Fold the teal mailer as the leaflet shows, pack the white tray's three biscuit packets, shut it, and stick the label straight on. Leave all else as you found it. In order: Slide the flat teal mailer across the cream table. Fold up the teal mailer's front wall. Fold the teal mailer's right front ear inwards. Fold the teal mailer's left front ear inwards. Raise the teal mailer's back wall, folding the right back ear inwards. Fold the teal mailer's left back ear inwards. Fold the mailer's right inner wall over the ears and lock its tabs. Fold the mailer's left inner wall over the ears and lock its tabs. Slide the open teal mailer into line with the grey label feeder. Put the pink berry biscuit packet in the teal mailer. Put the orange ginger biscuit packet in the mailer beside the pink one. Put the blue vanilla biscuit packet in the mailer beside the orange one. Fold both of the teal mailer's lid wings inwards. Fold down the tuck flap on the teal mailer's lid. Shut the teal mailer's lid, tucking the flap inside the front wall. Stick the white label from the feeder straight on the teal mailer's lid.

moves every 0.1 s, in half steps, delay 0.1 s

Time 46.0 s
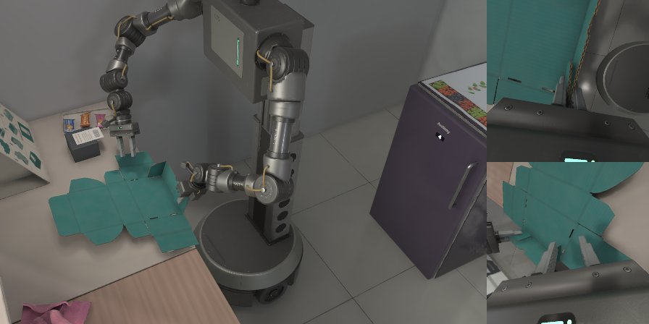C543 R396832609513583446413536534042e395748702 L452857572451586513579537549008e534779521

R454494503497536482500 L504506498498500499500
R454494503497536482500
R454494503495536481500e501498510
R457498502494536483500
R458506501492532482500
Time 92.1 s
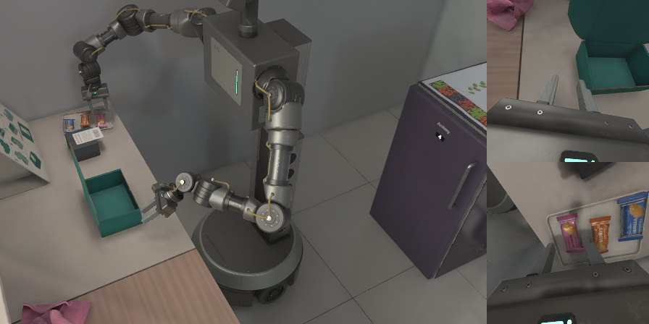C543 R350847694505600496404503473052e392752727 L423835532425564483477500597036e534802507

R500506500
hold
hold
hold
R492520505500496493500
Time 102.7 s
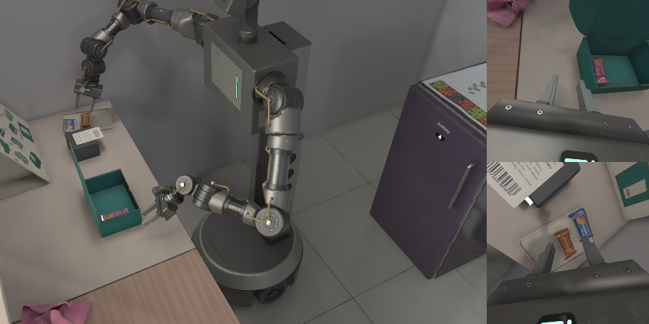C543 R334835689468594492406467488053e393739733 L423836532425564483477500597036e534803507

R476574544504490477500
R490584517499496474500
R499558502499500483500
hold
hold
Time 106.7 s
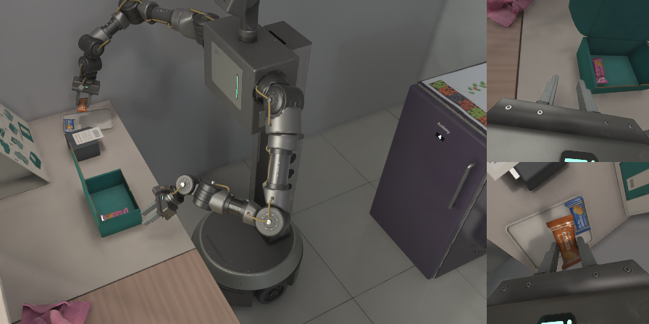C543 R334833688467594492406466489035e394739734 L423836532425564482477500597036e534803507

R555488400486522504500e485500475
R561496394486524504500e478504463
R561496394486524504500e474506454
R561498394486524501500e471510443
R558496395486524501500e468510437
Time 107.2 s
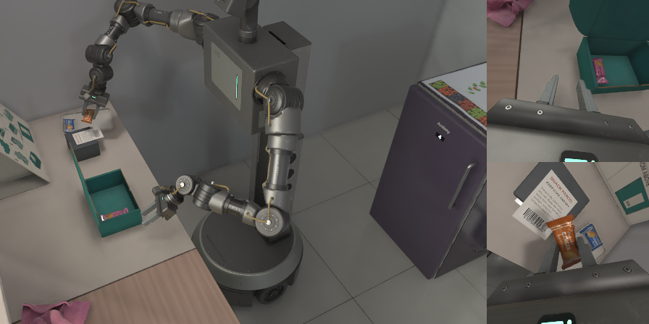C543 R348831663462592489408463511035e389740725 L423836532425564482477500597036e534803507

R559496396486524504500e467512422
R561496394486524504500e466512412
R560496394486524504500e467512399
R559496393486524501497e473516389
R554498393485524498496e478510380
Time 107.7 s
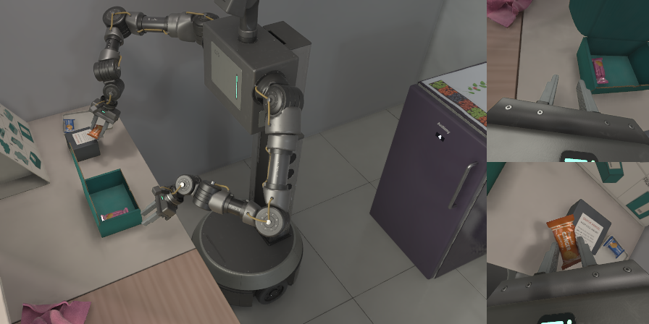C543 R362831640457590487413463532035e382742708 L423837532425564482477500597036e534803507

R551500391485528494508e484508374
R546502388485530491508
R544502387485532486500e500498374
R542502386483534485500e508494377
R538500385483534485500e513496387
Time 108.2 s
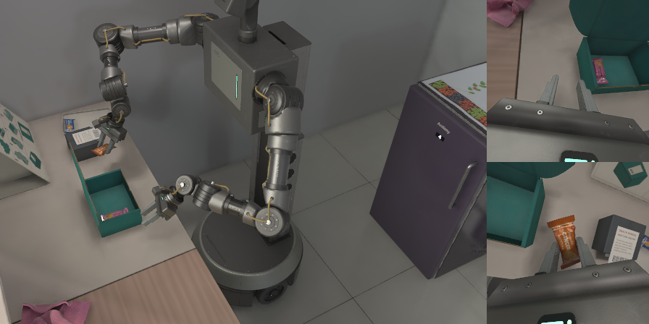C543 R374831610461591485423477559033e379744671 L423836532425564482477500597036e534803507

R538502385484534484500e520508396
R541502385482534483500e525512403
R541502385481534484500
R540504386483532485500
R535512390483532485500
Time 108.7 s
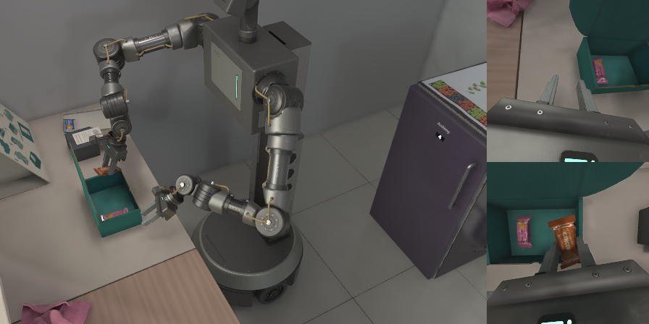C543 R383832584468593483440494579033e384746651 L423836532425564482477500597036e534803507

R529522401487530483500
R515550432504520481500
R503576460521508480500
R496588484525500482500
R493584491520500486500
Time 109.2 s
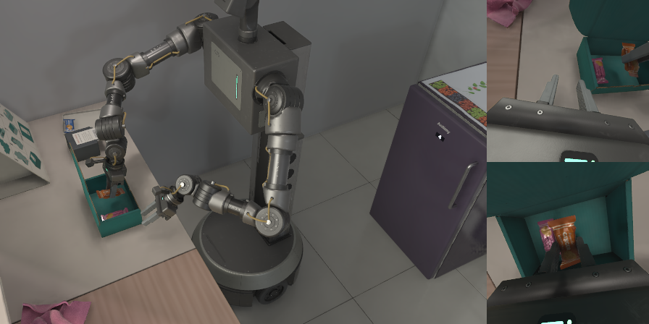C543 R387845566482598493454498589033e399756627 L423837532425564482477500597036e534803507

R494572499513500489500
R497556501507500492500
R498532503
hold
R499502502
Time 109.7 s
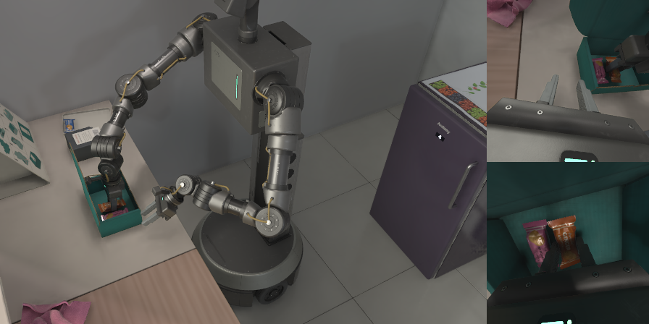C543 R387857565488599499454496588033e408762620 L423836532425564483477500597036e534803507

hold
R500500500
hold
R500500500500500500515
hold
hold
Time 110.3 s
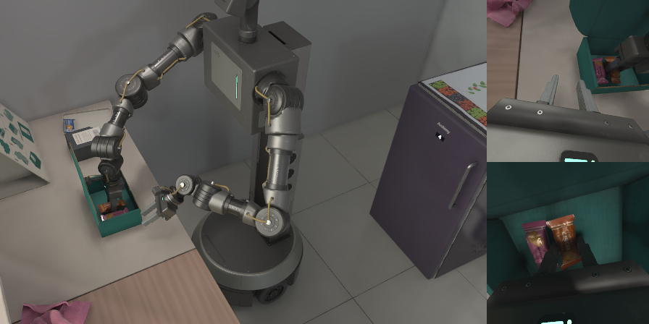C543 R387857565488599498454496589048e408762619 L423836532425564482477500597036e534803507

hold
R502496501499500502500
R504478505494500510500
R509454508488500521504e445490561
R510434511481500528500e439488571
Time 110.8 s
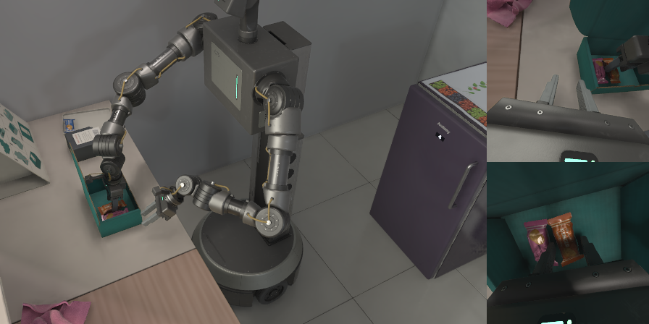C543 R387855566483598496454495589048e406762622 L423837532425564483477500597036e534803507

R512424512477500531500
R513422513476498532500
R514424511476498532500
R501444538490490524500
R478468576507480516500
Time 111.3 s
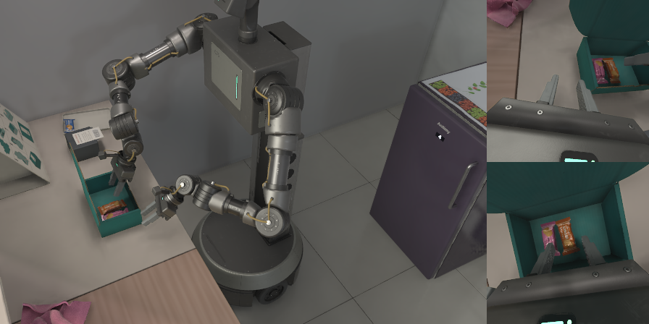C543 R390836570457588477452499588052e393757637 L423836532425564483477500597036e534803507

R460486607517472510500e454468582
R455494615521468508500e452446585
R456492613522468506500e458446587
R458492614525468505500
R458490614522468506500
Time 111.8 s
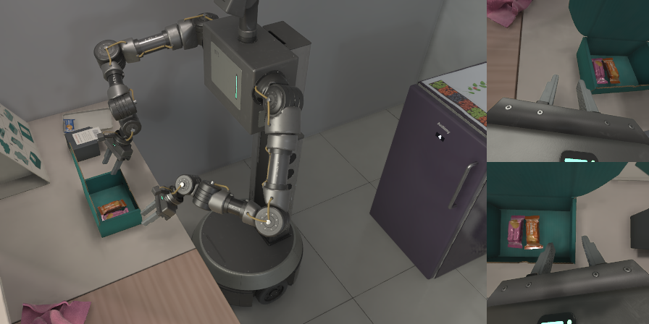C543 R381833594456588480434484573052e384749654 L423836532425564483477500597036e534803507

R456492613522468506500
R454492612522468506500
R455492611522468506500e491474609
R451494606519468507500e501482617
R444496602520468505500e506488620
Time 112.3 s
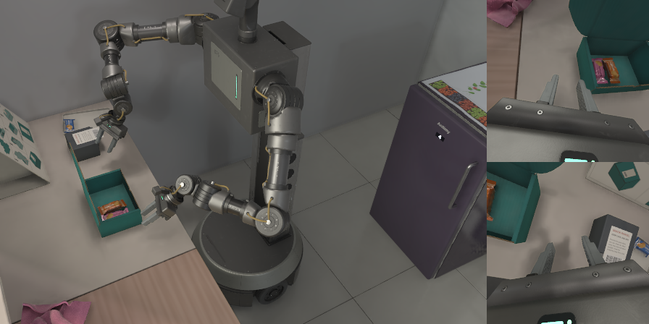C543 R370831622456589484418468548052e379743681 L423836532425564483477500597036e534803507

R434500600519468504500
R428504594516468500500
R423506591516468500500
R422506589516466500500
R422504589516466500500e523486567
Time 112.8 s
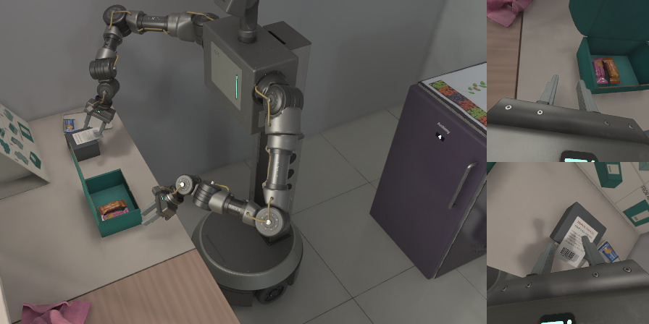C543 R351832648460590486409462516052e384741713 L423836532425564483477500597036e534803507

R422504589515466502500e522486557
R419504589515468502500e517486545
R421506590516468500500
R422506589516468500500
R422506589516466500500
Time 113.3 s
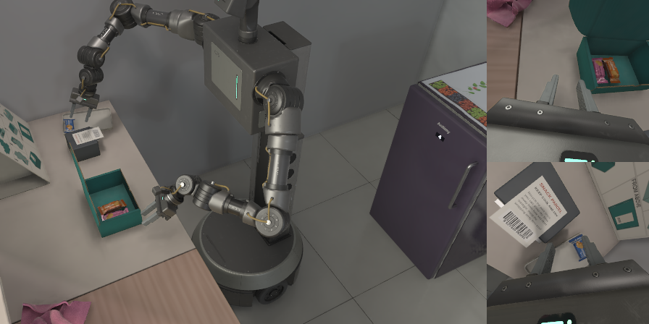C543 R333833667463592487409461488052e387738722 L423837532425564482477500597036e534803507

R427514584514468499500
R435524575514470496500
R453554551508480486500
R475584527501490475500
R491578507498498476500
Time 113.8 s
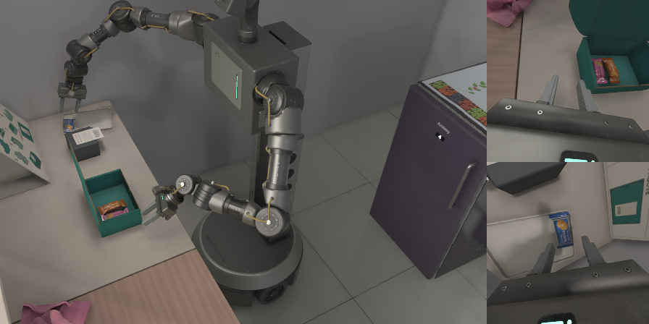C543 R318841685472595488412469464052e386741719 L423836532425564482477500597036e534803507

R499540502
hold
hold
hold
R498500499500500500500
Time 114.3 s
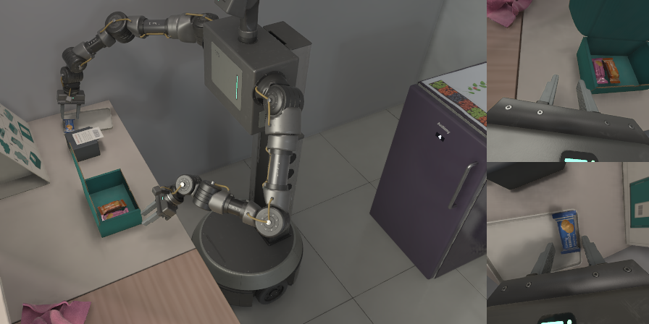C543 R318848686480597487410476464052e384748709 L423836532425564482477500597036e533803507

hold
R495514497500504496500
R490532494499512490500
R491546492499514490500
R494550494
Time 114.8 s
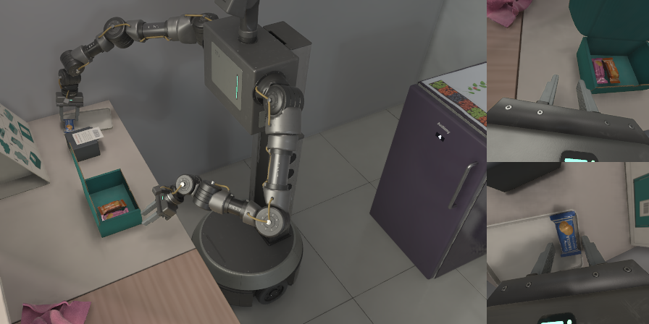C543 R317852685483598487407480469052e383751704 L423836532425564482477500597036e534803507

R498538499
hold
R501502503
R501500503500500500497
R500500500
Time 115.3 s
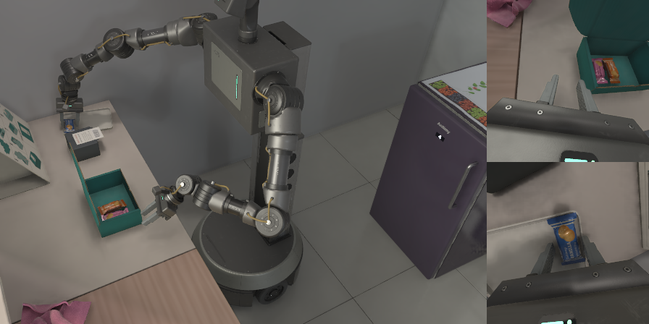C543 R316858684484598488406481471052e383759696 L423836532425564482477500597036e534803507

hold
R500498500500500500497
hold
R500500500500500500497
R500500500
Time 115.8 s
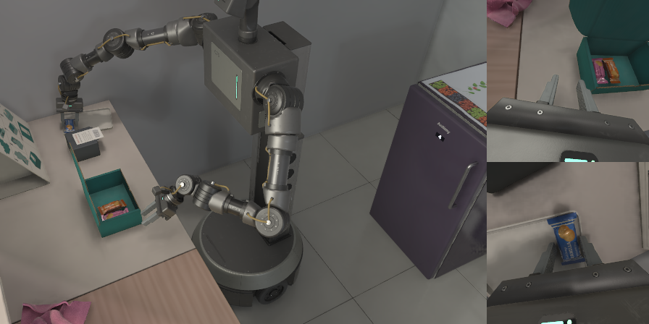C543 R316858684484598488406481471043e383759696 L423836532425564482477500597036e534803507

R500500500500500500497
hold
R500500500500500500497
hold
R500500500500500500497
